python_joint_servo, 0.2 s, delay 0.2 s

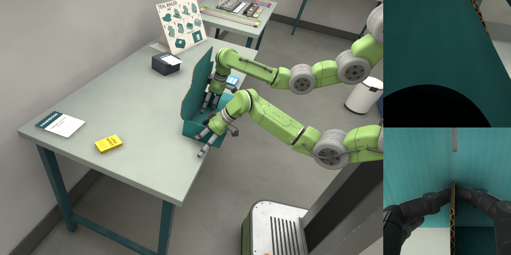R joints 6 12 33 54 33 -115 -46, 576 -272 818, 7 -9 -99, 22 97 -7, 0, tips 18 1 139, 18 14 144, -18 75 147, -18 -38 146. L joints -29 9 20 69 10 -85 -40, 598 -17 818, 52 -1 -86, 6 100 3, 126, tips 18 95 135, 18 -90 135, -18 -13 139, -18 6 146. Torso joints 730. Base. Camera 597 739 1506, 4 -76 -65, -98 -17 13
right.servo_j([0.108, 0.208, 0.572, 0.934, 0.585, -2.005, -0.801])
right.gripper.move(0.000)
right.move_thumb(0.018, 0.001, 0.139)
right.move_index(0.018, 0.014, 0.144)
right.move_middle(-0.018, 0.075, 0.147)
right.move_ring(-0.018, -0.038, 0.146)
left.servo_j([-0.497, 0.158, 0.352, 1.208, 0.171, -1.475, -0.696])
left.gripper.move(0.126)
left.move_thumb(0.018, 0.095, 0.135)
left.move_index(0.018, -0.090, 0.135)
left.move_middle(-0.018, -0.013, 0.139)
left.move_ring(-0.018, 0.006, 0.146)
torso.move(0.730)
base.move(0.000, 0.000, 0.000)

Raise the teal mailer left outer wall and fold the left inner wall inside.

right.servo_j([0.075, 0.244, 0.519, 0.884, 0.509, -1.978, -0.784])
right.move_thumb(0.018, 0.010, 0.133)
right.move_index(0.018, 0.000, 0.139)
right.move_middle(-0.018, 0.072, 0.149)
right.move_ring(-0.018, -0.038, 0.147)
left.servo_j([-0.493, 0.188, 0.316, 1.151, 0.155, -1.432, -0.707])
left.move_thumb(0.018, 0.102, 0.130)
left.move_index(0.018, -0.097, 0.132)
left.move_middle(-0.018, -0.001, 0.136)
left.move_ring(-0.018, -0.009, 0.140)
torso.move(0.728)
